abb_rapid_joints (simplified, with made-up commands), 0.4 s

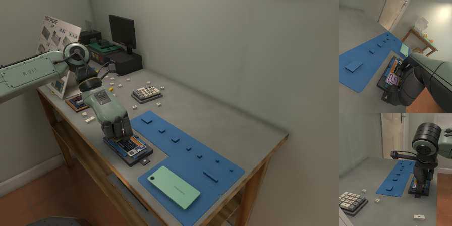R joints 17 -9 107 -38 -93 81, 374 -221 17, 0 -2 -100, -21 -98 2, 20, tips 22 28 128, 23 81 130, 8 53 83, -13 49 73. Torso joints 731. Camera 40 -660 461, 67 48 -56, 58 -82 -2
MoveAbsJ [17.2,-9.3,107.0,-37.8,-92.5,81.5], v10, fine, tool0;
g_MoveTo 19.7;
Set_thumb [22.3,28.1,128.0];
Set_index [23.3,80.9,130.0];
Set_middle [8.3,52.8,82.7];
Set_ring [-13.3,49.5,73.2];
Set_torso [731.1];

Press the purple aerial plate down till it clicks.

MoveAbsJ [16.3,-9.6,108.6,-37.2,-93.5,81.9], v30, fine, tool0;
g_MoveTo 18.9;
Set_thumb [22.4,29.6,128.0];
Set_index [22.3,83.1,130.0];
Set_middle [8.3,52.8,85.7];
Set_ring [-13.3,48.5,76.2];
